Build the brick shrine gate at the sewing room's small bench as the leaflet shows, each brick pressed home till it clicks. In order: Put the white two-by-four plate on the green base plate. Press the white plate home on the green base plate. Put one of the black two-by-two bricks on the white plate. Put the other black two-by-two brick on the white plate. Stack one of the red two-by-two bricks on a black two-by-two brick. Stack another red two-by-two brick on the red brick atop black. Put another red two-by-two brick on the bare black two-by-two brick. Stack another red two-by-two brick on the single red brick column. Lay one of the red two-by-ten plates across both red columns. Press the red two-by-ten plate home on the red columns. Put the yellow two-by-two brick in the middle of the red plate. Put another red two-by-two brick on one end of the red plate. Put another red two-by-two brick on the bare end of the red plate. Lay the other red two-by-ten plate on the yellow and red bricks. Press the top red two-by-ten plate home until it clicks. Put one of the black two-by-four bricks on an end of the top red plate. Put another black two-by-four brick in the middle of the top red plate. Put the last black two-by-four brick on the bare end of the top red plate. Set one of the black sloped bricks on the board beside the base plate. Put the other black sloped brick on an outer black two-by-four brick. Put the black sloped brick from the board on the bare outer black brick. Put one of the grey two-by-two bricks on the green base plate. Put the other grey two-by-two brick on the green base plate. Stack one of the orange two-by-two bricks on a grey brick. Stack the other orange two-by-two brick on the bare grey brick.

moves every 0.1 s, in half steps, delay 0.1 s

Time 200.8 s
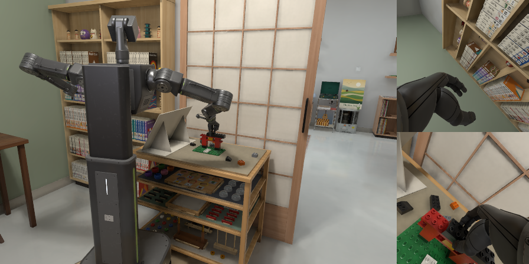C515 R526615674499600502545499589026t512519604i519557605m505557605r492536547l482535543e533547583 L280560706467571562534571438041t513488604i520434605m505434605r492467555l482467550e282508603

R500500498
R500500498
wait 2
Rt501515497i499492498m500493498
Rt500499500i500499500m500499500
Ri500501500m500501500
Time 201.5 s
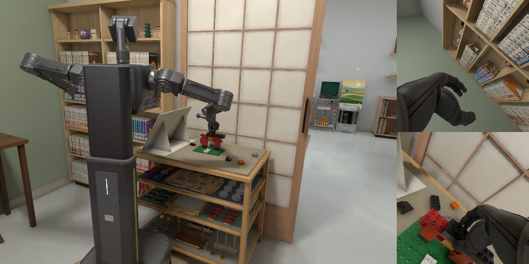C515 R526614674499600501545499589028t512518604i519558606m505558605r492536547l482535543e534547583 L281560706466571562534571438041t513488604i520434605m505434605r492467555l482467550e282508603

Rt500499500i500502500m500502500
Rt500499500i500502500m500502500
Rt500498500i500502500m500502500
R500494498t500495500i500506500m500506500r500500501l500500501
R500482500r500499505l500500503
R498460506500506500500r500499504l500499503
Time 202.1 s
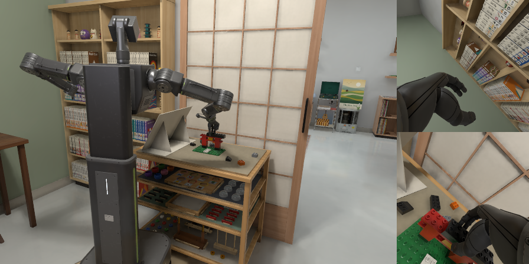C515 R526613674499600501545499590040t512513604i520565606m505565605r492535549l482535544e534546583 L281560706466571562534571438041t513488604i520434605m505434605r492467555l482467550e282508603

R493434518500514500500t501500500l501498505
R488430533500524500500r500498503l501498503
R481448551500534500500
R476480563500542500500r500499502l500500502
R476506569498546498500r500500502
